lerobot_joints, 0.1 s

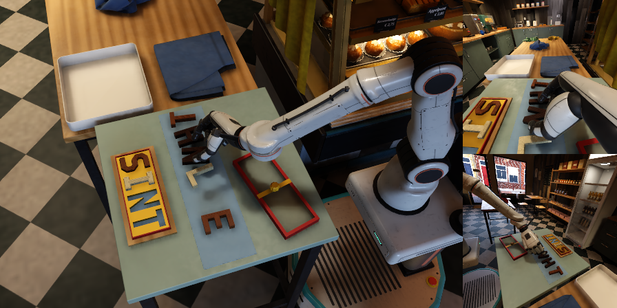R joints 16 11 121 -89 42 151, 623 -289 921, 59 -14 -79, -22 -97 1, 36, tips 21 27 177, 21 106 178, 9 62 105, -14 57 93, -31 56 85. Torso joints 430. Base. Camera 783 479 1995, -19 -54 -82, -95 31 2
{"j1.pos": 15.8, "j2.pos": 11.2, "j3.pos": 120.5, "j4.pos": -88.9, "j5.pos": 42.2, "j6.pos": 151.1, "grip.pos": 26, "thumb_x.pos": 21.1, "thumb_y.pos": 26.8, "thumb_z.pos": 176.9, "index_x.pos": 21.2, "index_y.pos": 106.1, "index_z.pos": 178.2, "middle_x.pos": 8.9, "middle_y.pos": 62.2, "middle_z.pos": 105.2, "ring_x.pos": -14.0, "ring_y.pos": 56.7, "ring_z.pos": 93.5, "little_x.pos": -30.5, "little_y.pos": 55.7, "little_z.pos": 84.7, "t1.pos": 429.7, "forward.pos": 0.0, "left.pos": 0.0, "turn_left.pos": 0.0}

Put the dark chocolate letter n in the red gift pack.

{"j1.pos": 15.8, "j2.pos": 12.3, "j3.pos": 120.8, "j4.pos": -91.1, "j5.pos": 42.2, "j6.pos": 154.3, "grip.pos": 26, "thumb_x.pos": 20.8, "thumb_y.pos": 27.1, "thumb_z.pos": 177.0, "index_x.pos": 21.0, "index_y.pos": 106.2, "index_z.pos": 178.2, "middle_x.pos": 8.1, "middle_y.pos": 61.5, "middle_z.pos": 105.8, "ring_x.pos": -14.0, "ring_y.pos": 56.6, "ring_z.pos": 93.5, "little_x.pos": -30.2, "little_y.pos": 55.8, "little_z.pos": 84.8, "t1.pos": 429.6, "forward.pos": 0.0, "left.pos": 0.0, "turn_left.pos": 0.0}
